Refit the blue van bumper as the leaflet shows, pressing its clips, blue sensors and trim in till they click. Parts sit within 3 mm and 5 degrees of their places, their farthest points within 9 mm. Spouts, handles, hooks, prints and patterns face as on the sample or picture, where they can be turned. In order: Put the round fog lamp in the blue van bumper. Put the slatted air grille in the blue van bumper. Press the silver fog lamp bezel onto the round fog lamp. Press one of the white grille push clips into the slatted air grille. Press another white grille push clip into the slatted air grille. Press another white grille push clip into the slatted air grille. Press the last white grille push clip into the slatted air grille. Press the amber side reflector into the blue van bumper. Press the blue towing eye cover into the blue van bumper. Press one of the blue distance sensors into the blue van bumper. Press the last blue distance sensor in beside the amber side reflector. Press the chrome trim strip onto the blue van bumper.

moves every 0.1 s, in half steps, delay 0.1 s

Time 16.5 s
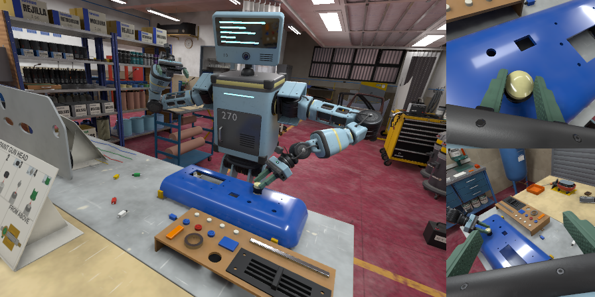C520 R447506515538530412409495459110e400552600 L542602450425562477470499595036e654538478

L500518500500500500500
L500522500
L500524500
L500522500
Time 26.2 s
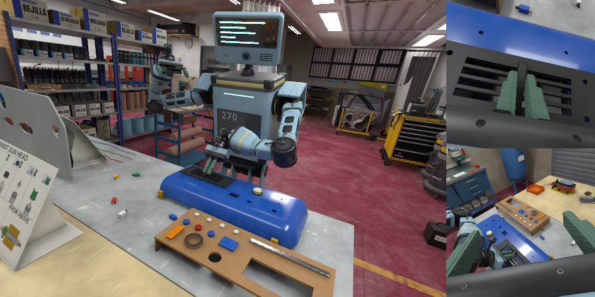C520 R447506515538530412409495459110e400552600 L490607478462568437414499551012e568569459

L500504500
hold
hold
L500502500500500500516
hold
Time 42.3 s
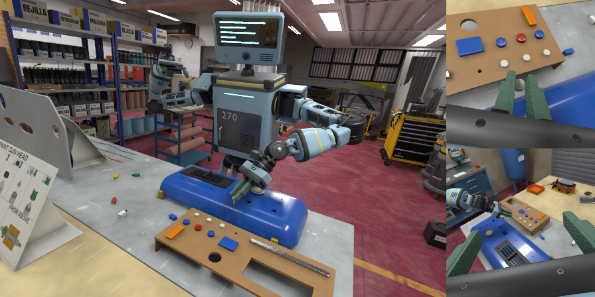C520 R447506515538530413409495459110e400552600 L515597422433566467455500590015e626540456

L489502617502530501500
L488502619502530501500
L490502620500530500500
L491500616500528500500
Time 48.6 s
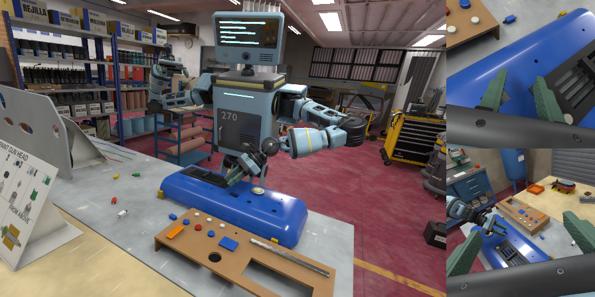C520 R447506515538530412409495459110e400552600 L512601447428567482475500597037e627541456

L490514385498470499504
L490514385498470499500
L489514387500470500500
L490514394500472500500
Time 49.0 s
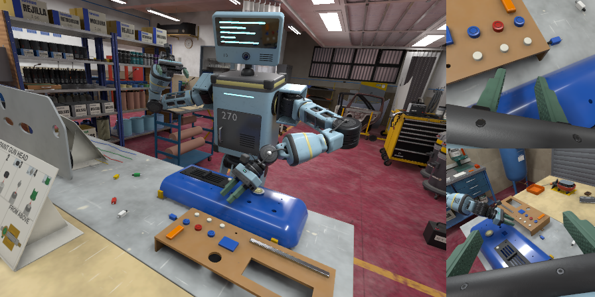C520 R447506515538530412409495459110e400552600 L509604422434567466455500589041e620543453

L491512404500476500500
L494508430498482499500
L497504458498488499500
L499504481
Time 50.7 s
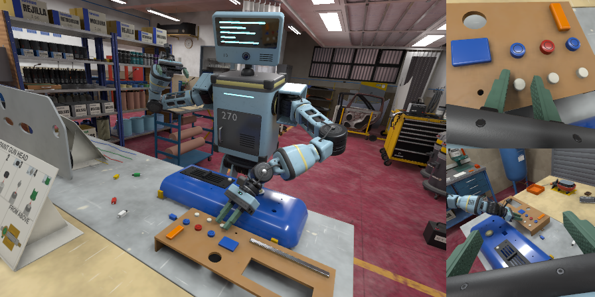C520 R447506515538530412409495459110e400552600 L506614402441567455440500580030e608550451

hold
L500500500
hold
hold
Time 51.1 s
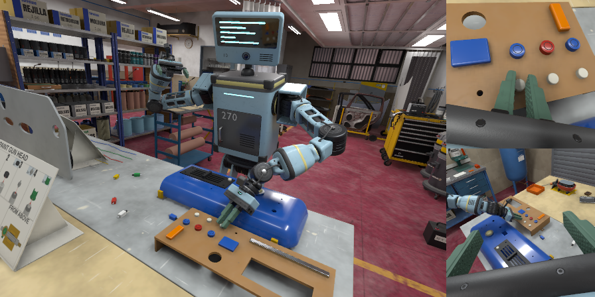C520 R447506515538530412409495459110e400552600 L506614402441567455440500580015e608550451

hold
L500488500
L500474500
L500458500
L499446502
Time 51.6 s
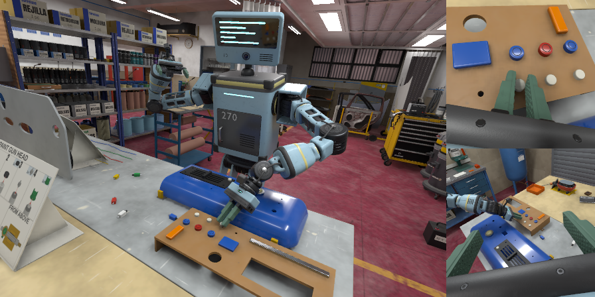C520 R447506515538530412409495459110e400552600 L506611402441567455440500580015e608548451

L499434518502504501500
L499432541502510501500
L497456574500516500500
L494484600500522500500
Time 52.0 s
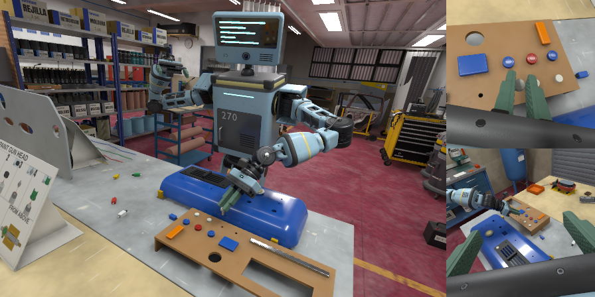C520 R447506515538530412409495459110e400552600 L506598406439567458442499582015e612541451

L495500611500526500500
L494500612500528500500
L495502611500526500500
L495502611500526500500
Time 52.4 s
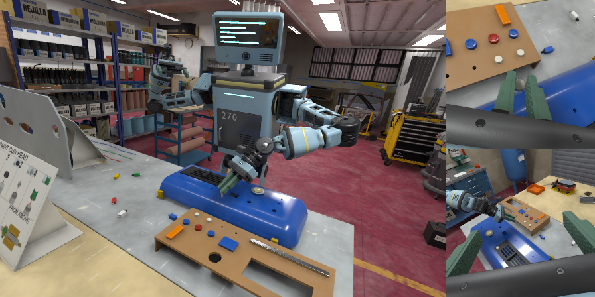C520 R447506515538530413409495459110e400552600 L505596429432567469458500591015e618541452

L495502609500526500500
L494500600500524500500
L496508578500518500500
L497514549502512501500
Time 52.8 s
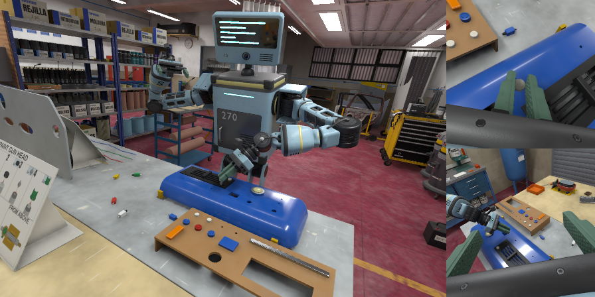C520 R447506515538530412409495459110e400552600 L504596452428567481475500597015e620543453

L499520525502508501500
L499520510
L499514502
L500504500
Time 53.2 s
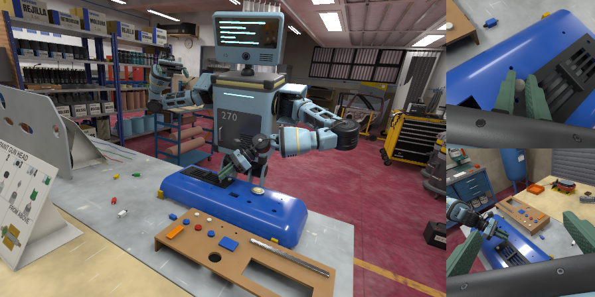C520 R447506515538530412409495459110e400552600 L504600459427567486482500598015e619545453

hold
hold
L509502505
L518504509498498499500
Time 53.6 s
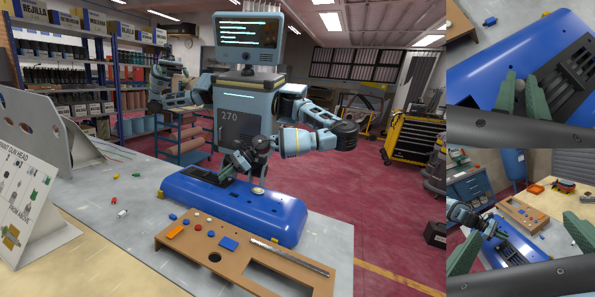C520 R447506515538530412409495459110e400552600 L505601459427567486481500598015e620545454

L518508509
L511512505
L504520501
L502526501
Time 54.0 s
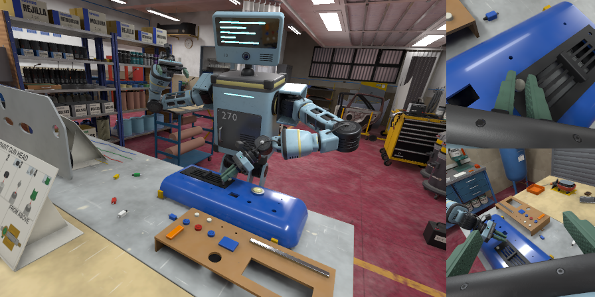C520 R447506515538530412409495459110e400552600 L507603460427567485481501598015e622547455

L499526502
L500522500
L500514500
hold
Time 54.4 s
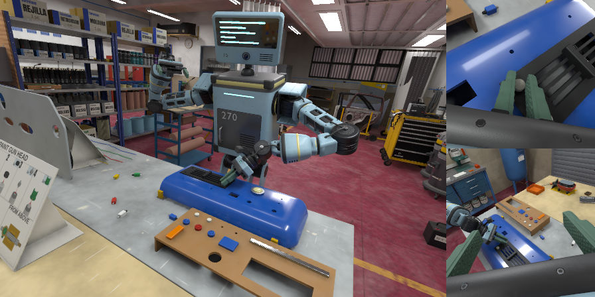C520 R447506515538530412409495459110e400552600 L507607461426566485481501598015e621550455

hold
L502518501504500495500
L506528500503500490500
L508538500503500490500
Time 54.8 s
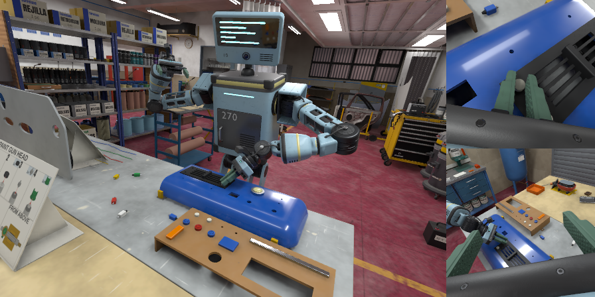C520 R447506515538530412409495459110e400552600 L507607461427567485481501598015e621549455

L508544500503498488500
L508544500
hold
L506532502504498493500
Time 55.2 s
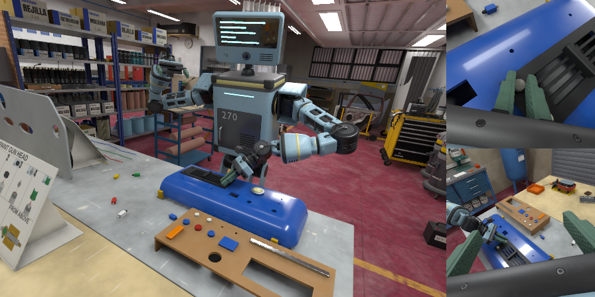C520 R447506516538530413409495459110e400552600 L507607461427567485481501598015e621549455

L504522501504498495500
L502514501503500497500
L500508500
L500506500
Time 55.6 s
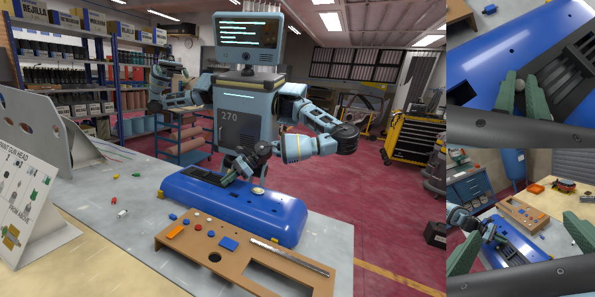C520 R447506515538530413409495459110e400552600 L507607461426566485481500598015e622550455

hold
hold
hold
L500504500500498500500
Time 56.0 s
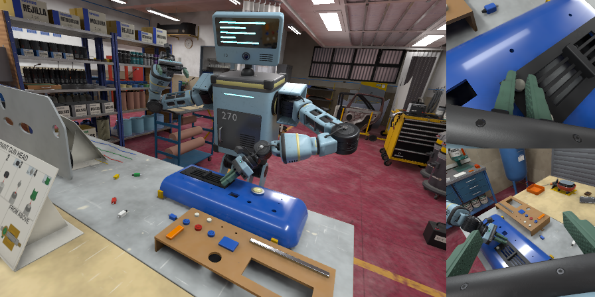C520 R447506515538530412409495459110e400552600 L507607461427567486481500598015e621549455

L500500500
L500498500
L500496500
hold
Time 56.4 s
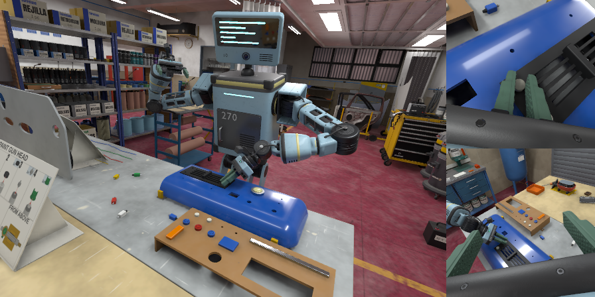C520 R447506515538530412409495459110e400552600 L507607461427567485480500598015e621549455

hold
L500498500500500500516
L501500498
L502502501500498500500
L502506501
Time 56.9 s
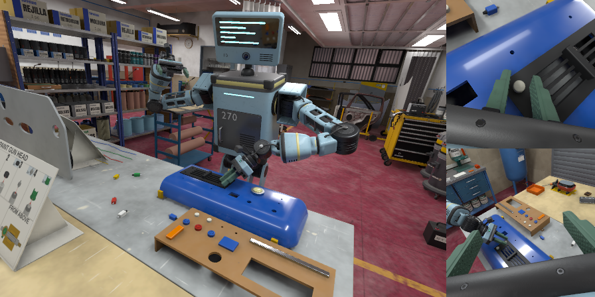C520 R447506515538530412409494459110e400552600 L507607460427567485480501598031e621549455

hold
hold
hold
hold
L500488500
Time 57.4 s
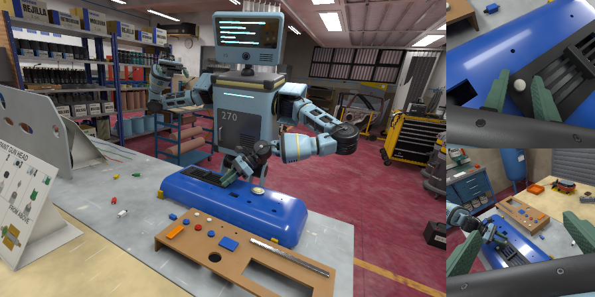C520 R447506515538530412409495459110e400552600 L507607460427567484479501598031e621550455

L499474498500500500503
L495462480500496500500
L491460458501490498503
L486478428501482498500
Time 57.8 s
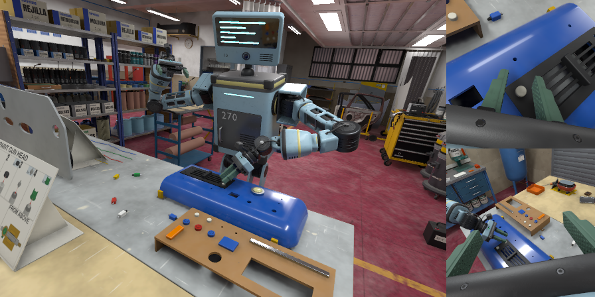C520 R447506515538530412409495459110e400552600 L507601458428567483477501597036e621547455

L480502405500476500500
L478518397500474500500
L479518395502474501504
L479518395502474501500
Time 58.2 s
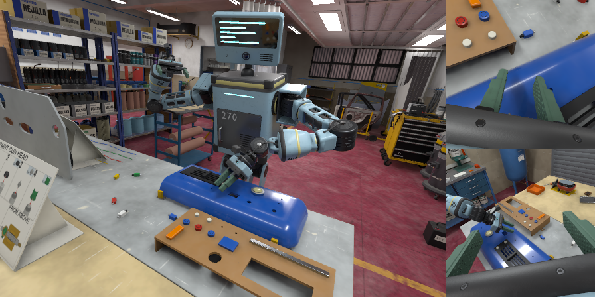C520 R447506515538530412409495459110e400552600 L502602438432568471461500592040e616545453

L480518397500474500500
L483518404500474500500
L484514415500476500503
L490510439498484499500
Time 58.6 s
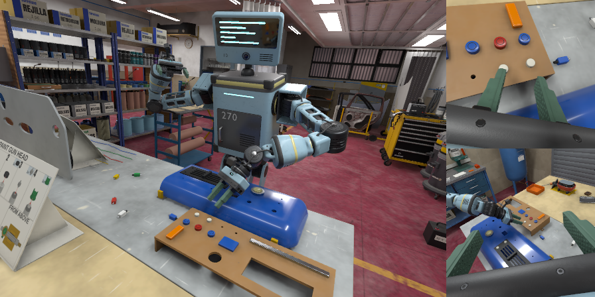C520 R447506515538530412409495459110e400552600 L498605416439568460444499583043e607547450

L495508464498490499500
L498504483
hold
hold
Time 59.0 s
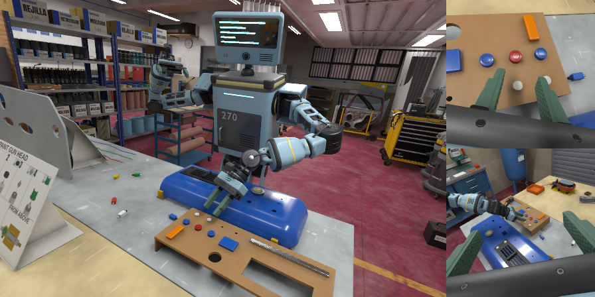C520 R447506515538530412409495459110e400552600 L497606409441568455439500579043e603548450

hold
L496510499501500498496
L494518498502500499490
L492528498
L493530496500500500497
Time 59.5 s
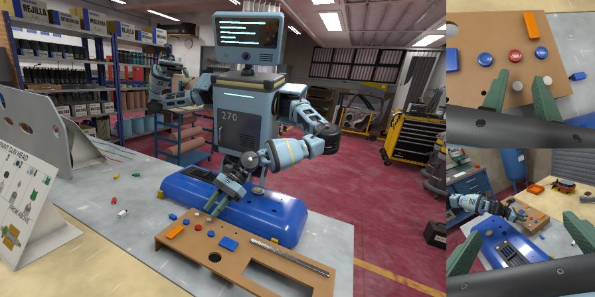C520 R447506515538530412409495459110e400552600 L496610409442568456439499579033e601550450

L497528497
L498520499
hold
L500502500
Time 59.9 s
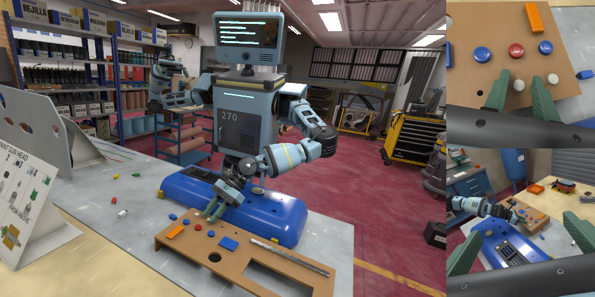C520 R447506515538530412409495459110e400552600 L495614408442568456439500579030e599552450

hold
L500500500500500500470
L500500500
hold
hold
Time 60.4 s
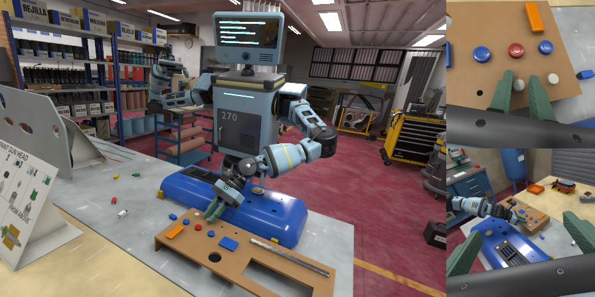C520 R447506515538530412409495459110e400552600 L495614408442568456439500579015e599552450

hold
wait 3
L500488500
L500474500
L500456500
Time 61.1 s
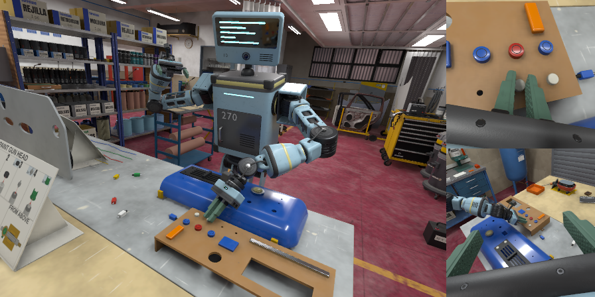C520 R447506515538530413409495459110e400552600 L495613408442568456439500579015e599552450

L499448504502502501500
L493436519502504501500e508458494
L487436542500508500500
L477456570500512500500
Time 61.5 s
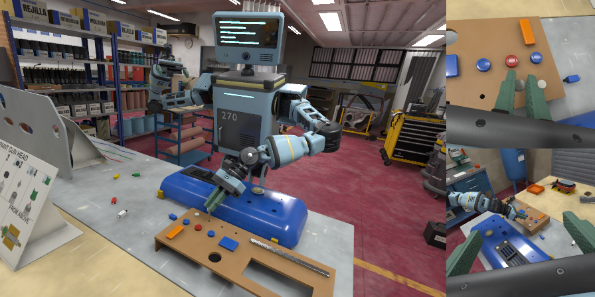C520 R447506515538530412409495459110e400552600 L494600411441568457441499581015e602543449

L468486595500518500500
L463498606500520500500
L465500607500520500500
L465500605500518500500
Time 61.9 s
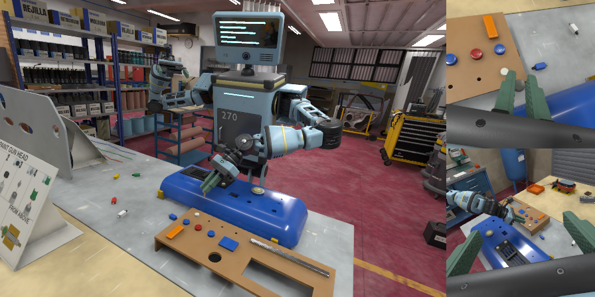C520 R447506515538530413409495459110e400552600 L488597431436568465452500588015e599544449

L465500607500520500500
L465500607500520500500
L467500607500520500500
L467500605502520501500
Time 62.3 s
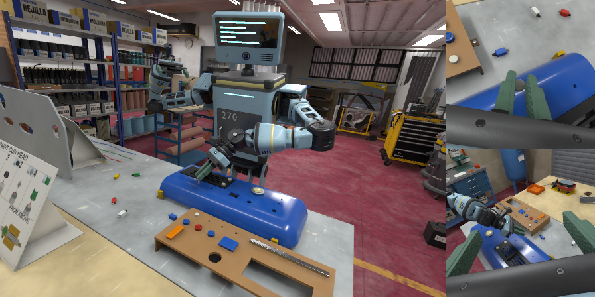C520 R447506515538530412409495459110e400552600 L482597451432568473463500593015e594546448

L467500605502520499500
L465500605501518498500
L465500605500518500500
L468500603500518500500
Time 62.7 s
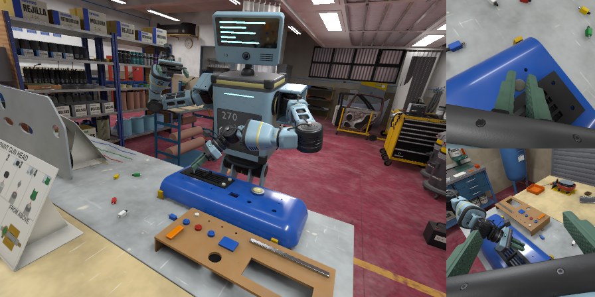C520 R447506515538530412409495459110e400552600 L474596474429569483477500597015e583549449

L472500596500518500500
L478506573500514500500
L485514548500510500500
L493520525
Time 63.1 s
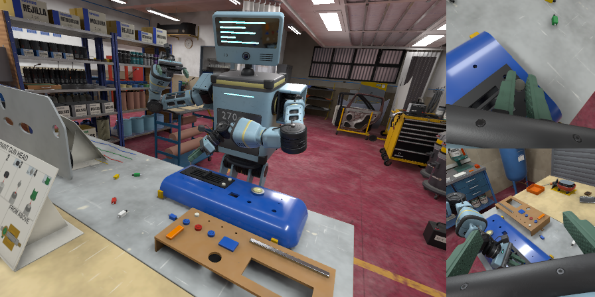C520 R447506515538530412409495459110e400552600 L469597494428569492489500599015e571552452

L497520510
L499512502
hold
hold
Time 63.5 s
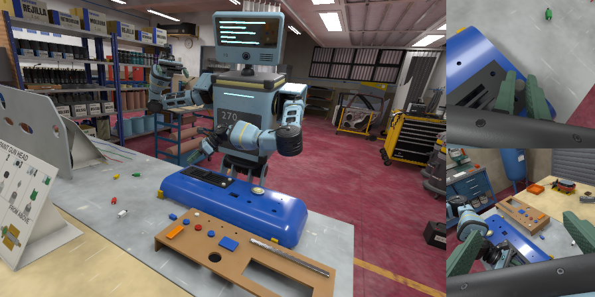C520 R447506515538530412409495459110e400552600 L467600497428569494491500600015e568555453

L510504503
L519508505
L517512505
L511516505499502502500
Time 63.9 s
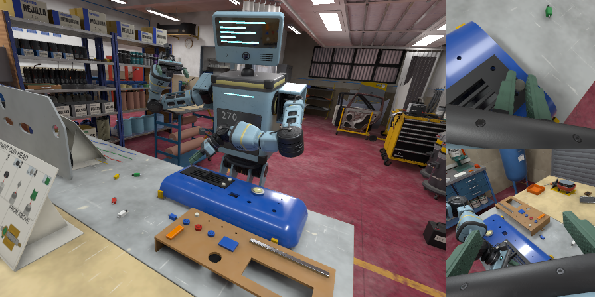C520 R447506515538530412409495459110e400552600 L470602498428569494491500600015e570556453

L506520502
L502524501
L500524500
L500524500
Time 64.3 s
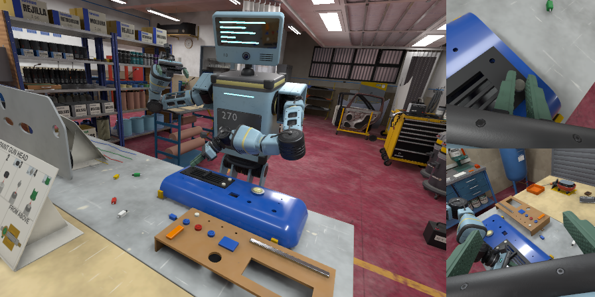C520 R447506515538530412409495459110e400552600 L471607498427568494492500600015e572559454

L500514500
L500512500
hold
hold
L502522499502498494500
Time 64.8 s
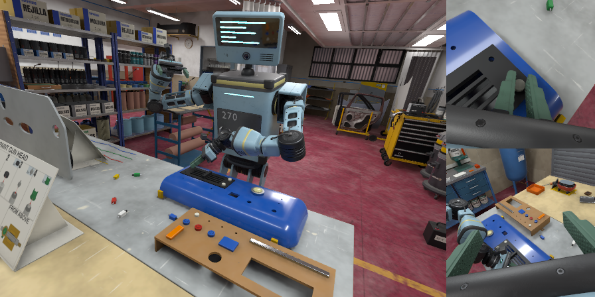C520 R447506515538530413409495459110e400552600 L471607498426567494492500600015e572560454

L504534499503498490500
L506544500501500488500
L508550500502500486500
L508552500
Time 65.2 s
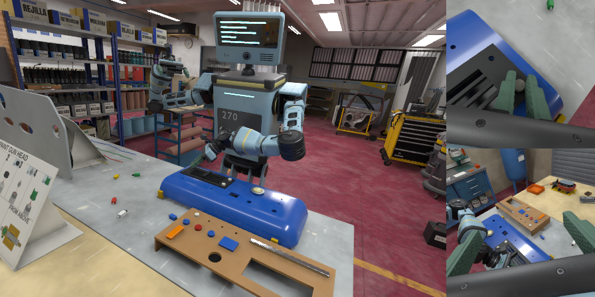C520 R448506515538530413409495459110e400552600 L471607498427568494492501600015e572559454

L508550500
L506538500503498490500
L504526499502498492500
L502518499502500494500
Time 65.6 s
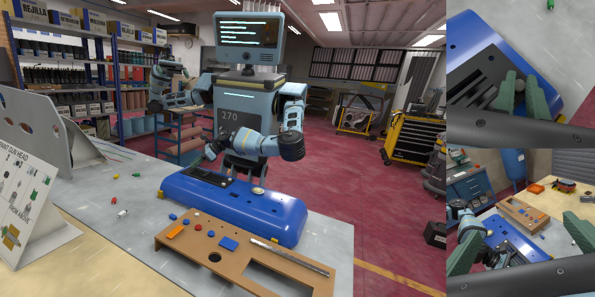C520 R447507515538530413409495459110e400552600 L471607498426567494492500600015e572560454

L500510500501500496500
hold
hold
hold
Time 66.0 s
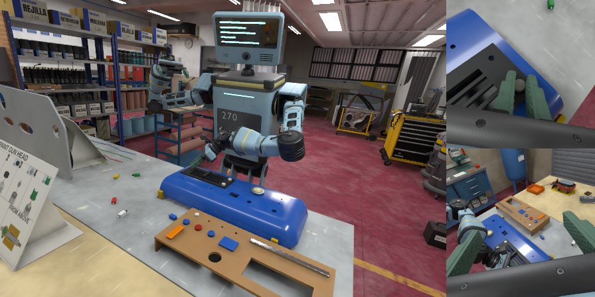C520 R447506515538530412409495459110e400552600 L471607498427568494492500600015e572560454

hold
L500506500
L500502500502500499500
L500500500
L500498500
